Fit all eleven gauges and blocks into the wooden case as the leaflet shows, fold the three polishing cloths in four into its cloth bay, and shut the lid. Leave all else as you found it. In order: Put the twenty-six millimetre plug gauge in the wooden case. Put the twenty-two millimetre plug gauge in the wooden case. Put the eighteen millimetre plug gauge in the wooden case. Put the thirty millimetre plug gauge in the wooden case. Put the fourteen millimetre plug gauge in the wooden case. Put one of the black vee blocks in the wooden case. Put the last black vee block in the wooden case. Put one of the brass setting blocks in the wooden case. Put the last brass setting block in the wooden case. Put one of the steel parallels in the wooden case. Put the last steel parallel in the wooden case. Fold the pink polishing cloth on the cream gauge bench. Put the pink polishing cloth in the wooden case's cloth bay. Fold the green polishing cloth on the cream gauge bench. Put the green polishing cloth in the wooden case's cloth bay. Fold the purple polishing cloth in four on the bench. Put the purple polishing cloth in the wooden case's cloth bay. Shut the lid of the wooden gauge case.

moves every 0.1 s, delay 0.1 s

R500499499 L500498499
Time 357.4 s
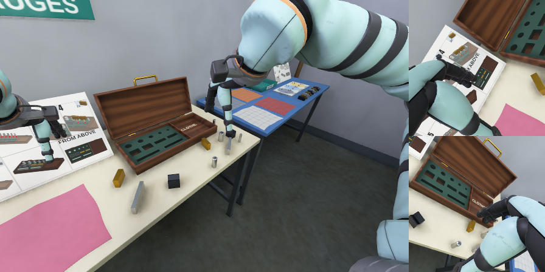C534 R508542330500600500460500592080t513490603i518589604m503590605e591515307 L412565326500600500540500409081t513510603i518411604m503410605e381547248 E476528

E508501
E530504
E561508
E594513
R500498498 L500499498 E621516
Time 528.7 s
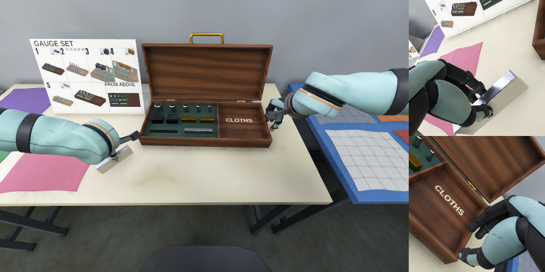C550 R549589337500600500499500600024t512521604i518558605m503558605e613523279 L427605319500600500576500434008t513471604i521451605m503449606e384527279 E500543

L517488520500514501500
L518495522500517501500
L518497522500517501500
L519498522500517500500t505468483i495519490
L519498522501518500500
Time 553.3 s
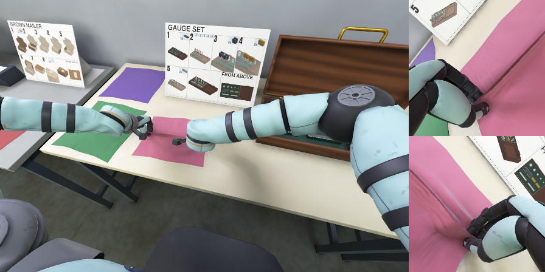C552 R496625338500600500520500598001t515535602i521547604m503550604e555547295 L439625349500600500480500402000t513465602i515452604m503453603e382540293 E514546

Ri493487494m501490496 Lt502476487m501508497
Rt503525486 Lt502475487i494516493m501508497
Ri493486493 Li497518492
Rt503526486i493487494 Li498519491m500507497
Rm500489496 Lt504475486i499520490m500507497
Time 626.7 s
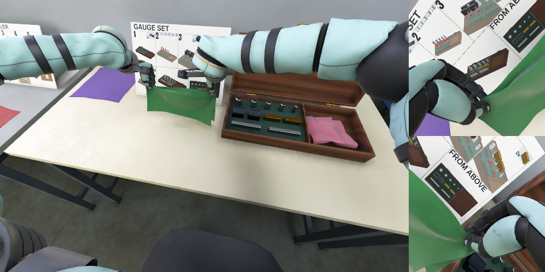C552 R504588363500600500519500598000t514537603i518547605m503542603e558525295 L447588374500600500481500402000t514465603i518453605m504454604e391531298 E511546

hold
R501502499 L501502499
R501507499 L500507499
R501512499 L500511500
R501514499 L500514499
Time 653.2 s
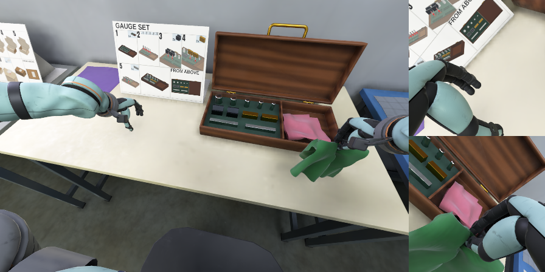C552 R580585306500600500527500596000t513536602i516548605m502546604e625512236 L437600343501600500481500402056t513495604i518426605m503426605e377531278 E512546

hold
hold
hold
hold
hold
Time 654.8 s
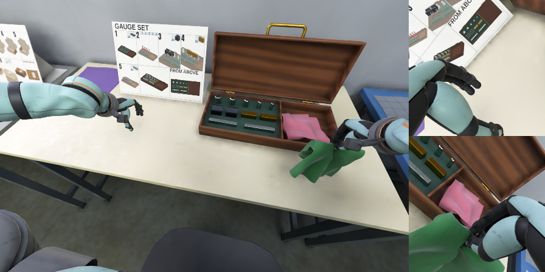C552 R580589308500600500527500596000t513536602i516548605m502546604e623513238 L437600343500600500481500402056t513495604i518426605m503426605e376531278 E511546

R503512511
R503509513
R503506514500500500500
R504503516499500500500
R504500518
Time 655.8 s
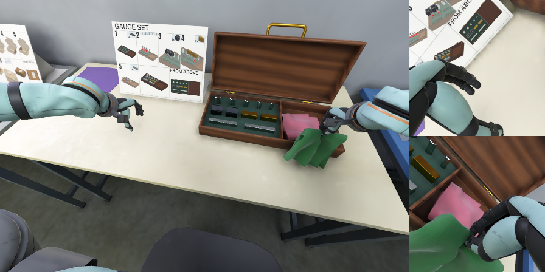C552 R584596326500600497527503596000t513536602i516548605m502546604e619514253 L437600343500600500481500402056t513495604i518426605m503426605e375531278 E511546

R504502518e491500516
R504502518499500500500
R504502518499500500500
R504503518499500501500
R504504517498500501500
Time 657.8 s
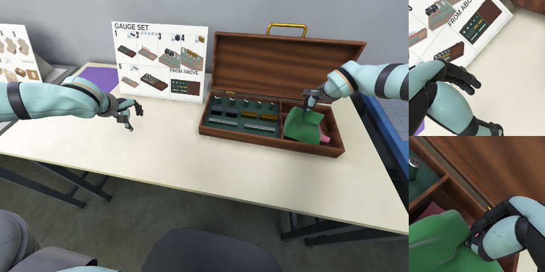C552 R591611362497599487527513595000t513537602i516548605m502546604e603530280 L437600343500600500481500402056t513495604i518426605m503426605e375531278 E511546

hold
hold
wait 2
R502498498
hold
hold
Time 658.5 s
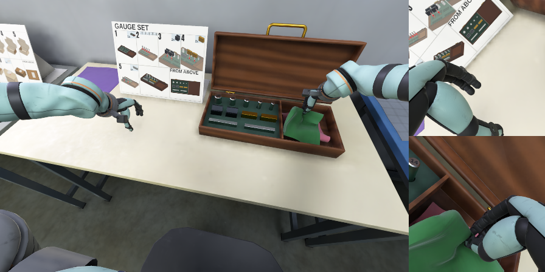C552 R591611362497599487527514595000t513537602i516548605m502546604e603531281 L437600343500600500481500402056t513495604i518426605m503426605e375531278 E511546

hold
R500500500
R501502501
R502503502
R502504503500501501500
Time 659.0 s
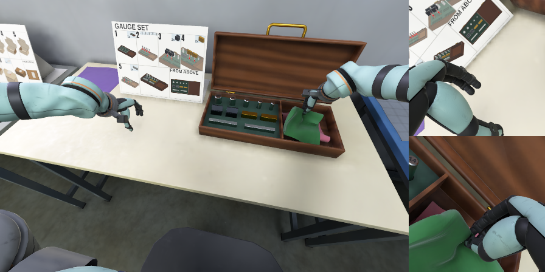C552 R592612363497599487527514595000t513536602i516548605m502546604e603532281 L437600343500600500481500402056t513495604i518426605m503426605e376531278 E511546

R502505503
R502506503
R502506503
R502506503
R502505502
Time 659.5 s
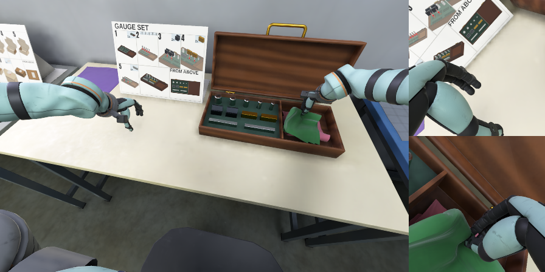C552 R593616365496599486527514595000t513536602i516548605m502546604e601536283 L437600343500600500481500402056t513495604i518426605m503426605e375531278 E511546

R501504501
R501503500
R501502500
R501499500t502515493i501486494m502496498
R501498500t500497500i501501499m501507500
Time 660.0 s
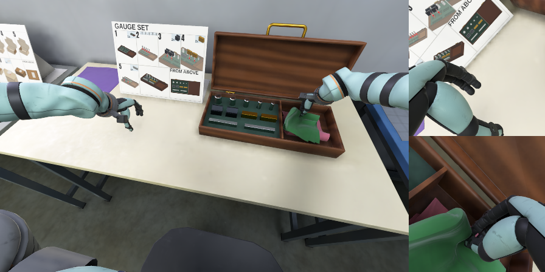C552 R593618366496599487527514595000t513536602i516549605m502546604e600539284 L437600343500600500481500402056t513495604i518426605m503426605e375531278 E511546

R501497501t499483502i501511500m501514501
R501497501t498480502i500513500m500514500
R500497501t499482503m500510501
R500497501t500492501i500505500m500504500
R501496501i500501500
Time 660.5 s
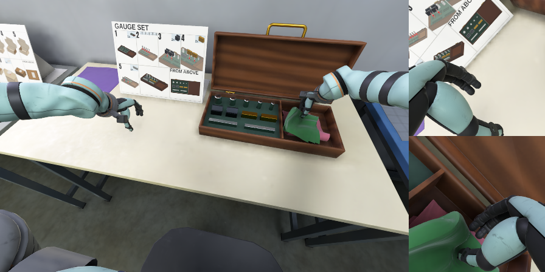C552 R593618367496599487527514595029t513518604i518561605m503559605e600539284 L437600343500600500481500402056t513495604i518426605m503426605e376531278 E511546

R501497501t500501500m500503501
R500497502m500503501
R500497502m500504501
hold
R501497501m501505501
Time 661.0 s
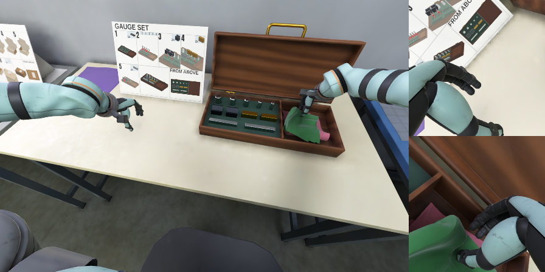C552 R594617369496599487527514595029t513518605i518561605m503559605e599539285 L437600343500600500481500402056t513495604i518426605m503426605e376531278 E511546

R501497502
R501497502m501506501
hold
Rm500507501
hold
hold
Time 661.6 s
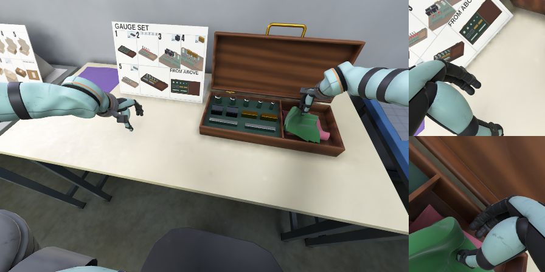C552 R594616370496599487528514595029t513518605i518561605m504559605e599540286 L437600343500600500481500402056t513495604i518426605m503426605e376531278 E511546

R501495501500499500500m499507501
R501491501
R501488501
R501485500
R500482497m500498500
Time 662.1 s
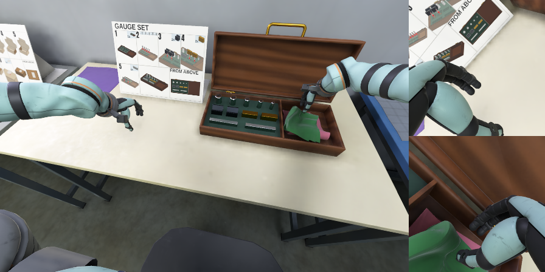C552 R594613370496599487527514595032t513518605i518561605m503565606e598538285 L437600343500600500481500402056t513495604i518426605m503426605e376531278 E511546

R499481495502500499500m500496499
R499482493503500499500m500495499
R499482493504500499500
R499485493504500499500
R499488494503500499500
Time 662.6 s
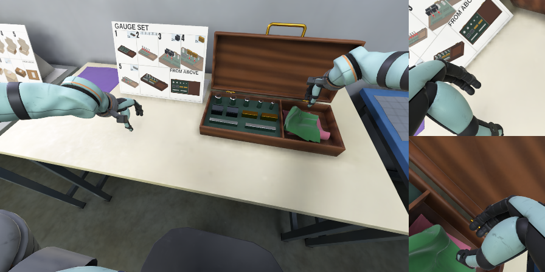C552 R593603368498600492527509596030t513518605i518561605m503561605e601531282 L437600343500600500481500402056t513495604i518426605m503426605e375531278 E511546

R499490495
R499493496501500500500
R500495498501500500500
hold
hold
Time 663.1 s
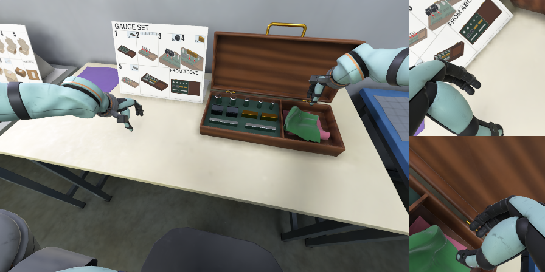C552 R593600367498600494527506596030t513518605i518561605m503561605e603527279 L437600343500600500481500402056t513495604i518426605m503426605e375531278 E511546

hold
R498499496
R496500494501500500500
R495501492
R493502490501500500500
R491502489
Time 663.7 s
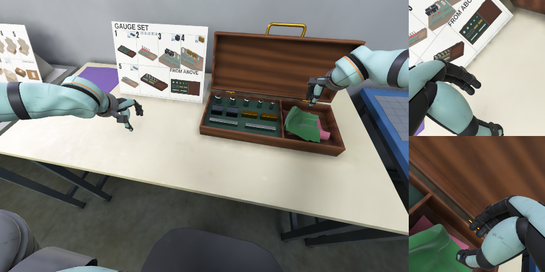C552 R592601365499600495527505596030t513518605i518561605m503561605e604526278 L437600343500600500481500402056t513495604i518426605m503426605e375531278 E511546

R490502488501499499500
R490502488e500494499
R491502488501500500500e498494499
R490502488501500500500e500497499
R490502488501500500500e501498498
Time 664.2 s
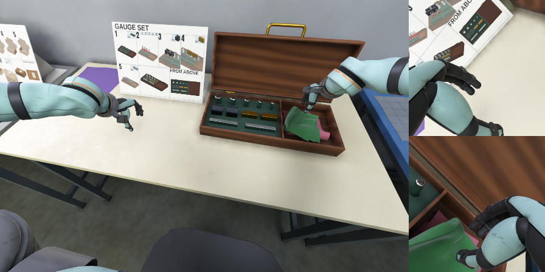C552 R587603360499600497526503596030t513518605i518561605m503561605e605523277 L437600343500600500481500402056t513495604i518426605m503426605e376531278 E511546

R491502488501500500500
R491502488501500500500
R491502488
R491503489501500500500
R493506491
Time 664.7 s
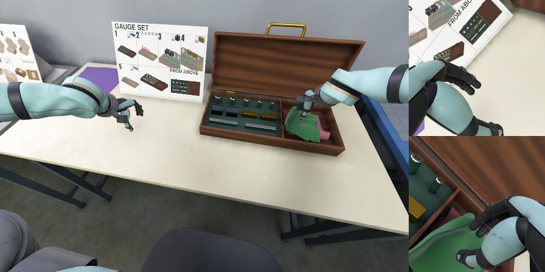C552 R581605354500600499526501596030t513518605i518561605m503561605e606521275 L437600343500600500481500402056t513495604i518426605m503426605e376531278 E511546

R495509493
R497511496
R498513497
R499513498
R499513498
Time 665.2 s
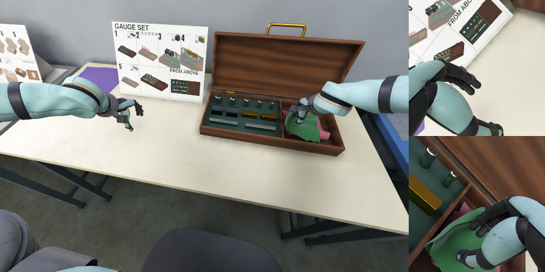C552 R579610351500600500526500596030t513518605i518561605m503561605e606524276 L437600343500600500481500402056t513495604i518426605m503426605e376531278 E511546

R502511497
R506509495
R511506494
R512504494
R512502494
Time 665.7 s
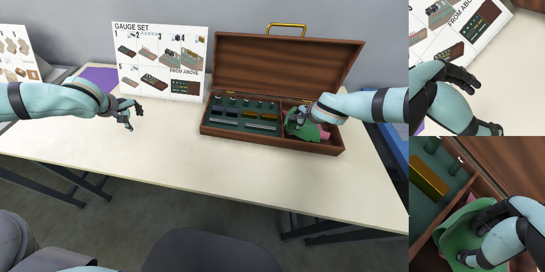C552 R581617350500600500526500596030t513518605i518561605m503561605e607528276 L437600343500600500481500402056t513495604i518426605m503426605e376531278 E511546

R510501495
R507500496
R505499497
hold
hold
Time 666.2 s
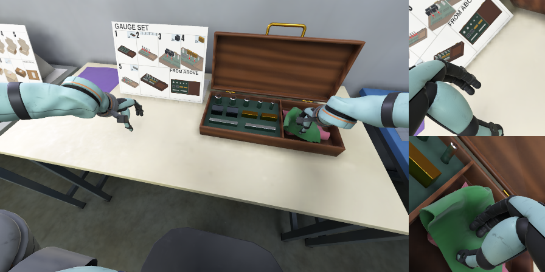C552 R585618348500600500526500596030t513518605i518561605m503561605e610529274 L437600343500600500481500402056t513495604i518426605m503426605e375531278 E511546

hold
R501499499
R503500498
R504500498
R504500498
R505500497501500499500
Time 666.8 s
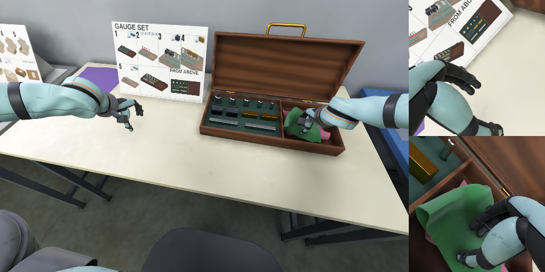C552 R587618348500600500526500596030t513518605i518561605m503561605e610529274 L437600343500600500481500402056t513495604i518426605m503426605e376531278 E511546

R506500497
R506500498500500500500m501500500
R505500498
R503499498
R502499498
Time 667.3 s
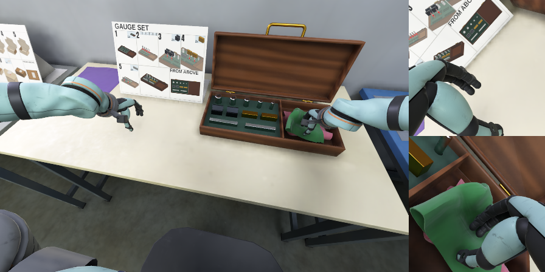C552 R589619347500600500526500596030t513518605i518561605m504561605e611529272 L437600343500600500481500402056t513495604i518426605m503426605e376531278 E511546

hold
hold
hold
R501491499m499500501 L508495500
R501483499 L517492502
R499475499m499500500 L526489504
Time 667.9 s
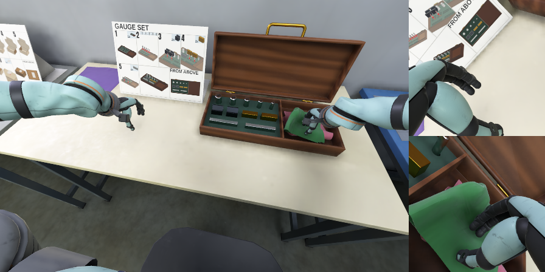C552 R590616347501600500526500596030t513518605i518561605m504561606e612528272 L439599344500600500481500402056t513495604i518426605m503426605e376531279 E511546

R496471499 L532487505
R488472498500499500500 L537486506
R479476498t500497500i500502500m500503500 L540487507
R470481498500498501500t500492500i500508500m500508500e487485507 L542491508
R464484499t500487500i500512500m501513500e484488511 L542495509
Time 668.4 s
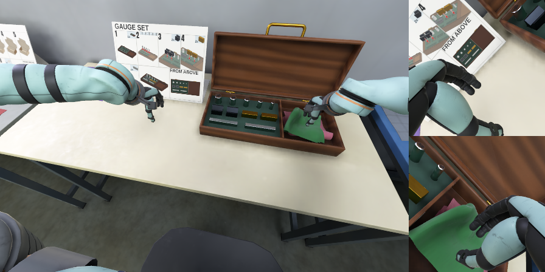C552 R583603347500600501525499597032t513517605i518562605m503562605e610520270 L458593348500600500481500402056t513495604i518426605m503426605e385534293 E511546

R462486498500498500500 L542497509
R462487498500498500500i500506500 L543498510
R462486498500498500500m500502500 L543498510
R462487498500498500500 L542499509e540502523
R467489497500498500500 L536499507
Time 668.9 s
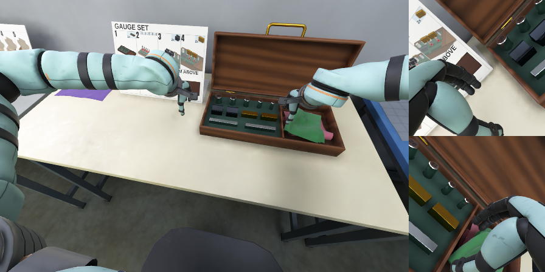C552 R562596346500600501522499598056t513505605i518573605m504574605e601514275 L482593354500600500481500402056t513495604i518426605m503426605e403537309 E511546

R474490498 L529498506
R481492498500499500500 L521498504
R486494499 L515498502
R493496499 L507498501
hold
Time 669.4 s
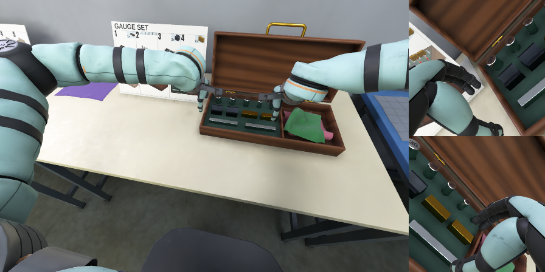C552 R550593346501600500520499598056t513505605i518573605m504574605e594511279 L495593357500600500481500402056t513495604i518426605m503426605e417537316 E511546

L500499499
R500499498
hold
hold
L499498499
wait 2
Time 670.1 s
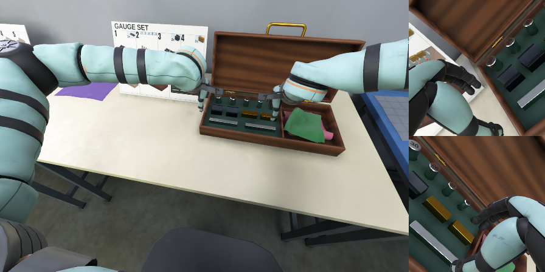C552 R550593346500600500520500598056t513505605i518573605m504574605e594511279 L495593357500600500481500402056t513495604i518426605m503426605e418537316 E511546

hold
B500501500
B500505500
L499499499 B501512500
B501519499
B501524499
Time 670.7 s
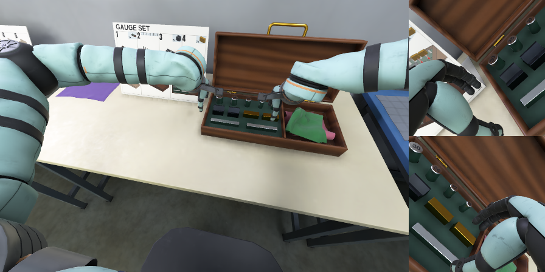C552 R550593346500600501520499598056t513505605i518573605m504574605e593511279 L494592357500600501481500402056t513495604i518426605m503426605e417537316 E511546

B502530500
B503536500
B503541499
B503546499
B503551499
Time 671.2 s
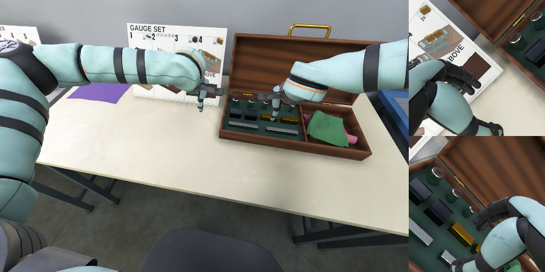C552 R550593346500600500520500598056t513505605i518573605m504574605e596511278 L494593357500600500481500402056t513495604i518426605m503426605e419537315 E511546

B503555499
B503559499
B504563499
B504566499
B504568499
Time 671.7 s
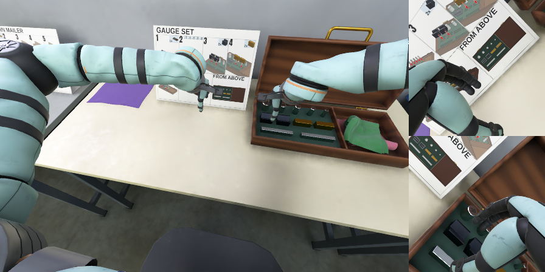C552 R550593346500600501520499598056t513505605i518573605m504574605e597511278 L494593357500600500481500402056t513495604i518426605m503426605e420537315 E511546

B504569499
B505571499
B505572499
B504572499
B504572499
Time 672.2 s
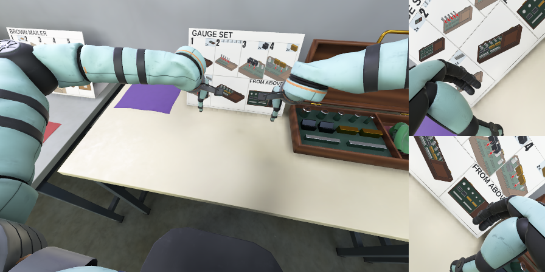C552 R550593346500600500520500598056t513505605i518573605m504574605e598511278 L494593357500600500481500402056t513495604i518426605m503426605e421537315 E511546

B505571499
B505570498
B504568498
B504566499
B504563499
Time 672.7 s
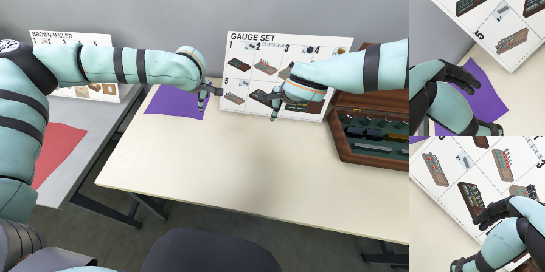C553 R550593345500600500520500598056t513505605i518573605m504574605e598511278 L495593357500600500481500402056t513495604i518426605m503426605e421537315 E511546

B503560499
B503556499
B503551499
B503546499
B503542500
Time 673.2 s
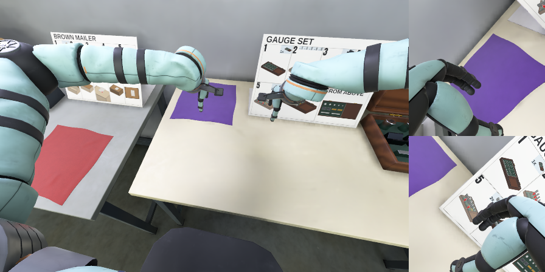C552 R551593345501600500520500598056t513505605i518573605m504574605e597511278 L495593357500600500481500402056t513495604i518426605m503426605e421537315 E512546

B502537500
R501499499 B502531499
B502525499
B501519500
B501513500
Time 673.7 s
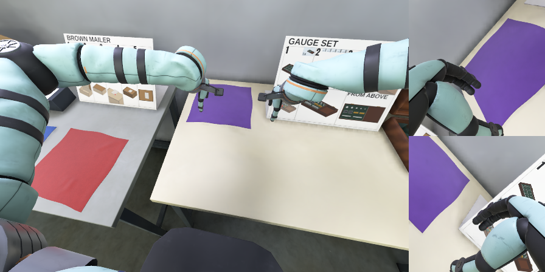C553 R551593345501600500520500598056t513505605i518573605m504574605e596511278 L495593357500600500481500402056t513495604i518426605m503426605e420537315 E512546

B500507500
hold
hold
hold
hold
